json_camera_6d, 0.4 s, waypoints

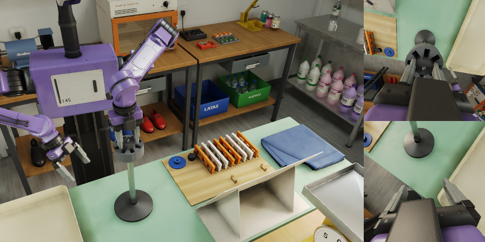R -392 183 1195, 50 78 37, -32 56 -76, 94. L -175 66 1026, -3 80 60, -88 26 -39, 44. Base. Camera 1006, 3 -80 -60
{"right": {"position": [-0.392, 0.183, 1.195], "rotation": [0.804, -0.266, -0.532, -0.318, 0.564, -0.762], "gripper": 0.094}, "left": {"position": [-0.175, 0.066, 1.026], "rotation": [0.467, 0.544, -0.697, -0.884, 0.260, -0.390], "gripper": 0.044}, "base": [0.000, 0.000, 0.000]}

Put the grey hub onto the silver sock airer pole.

{"right": {"position": [-0.392, 0.183, 1.195], "rotation": [0.804, -0.266, -0.532, -0.318, 0.564, -0.762], "gripper": 0.094}, "left": {"position": [-0.176, 0.087, 1.041], "rotation": [0.463, 0.545, -0.699, -0.886, 0.256, -0.387], "gripper": 0.033}, "base": [0.000, 0.000, 0.000]}
